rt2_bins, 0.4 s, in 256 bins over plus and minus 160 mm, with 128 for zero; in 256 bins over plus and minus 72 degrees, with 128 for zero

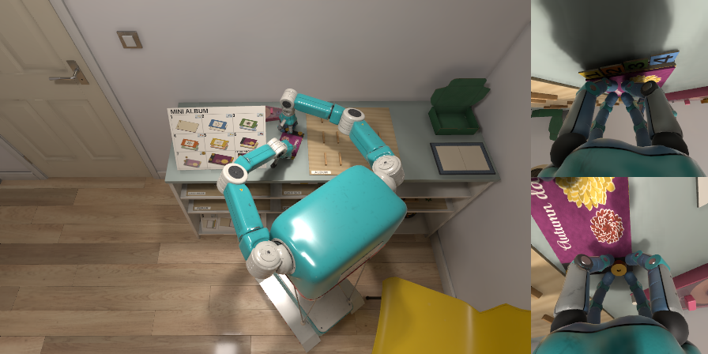R 591 -252 26, 0 -1 -100, 95 -32 0, 26, tips 0 -19 123, 20 0 123, 0 20 123, -20 0 123. L 488 -182 29, 24 -59 -77, 51 76 -42, 12, tips 0 12 123, 13 0 123, 0 -13 123, -12 0 123. Base. Camera -200 444 1327, 42 -29 -86, -59 -81 -1

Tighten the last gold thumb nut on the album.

0 128 128 127 129 129 170 254 128 141 120 110 128 116 128 110 116 147 128 116 128 128 128 128 128 128 226 128 128 128 128 128 128 128 128 128 128 128 128 128 128 128
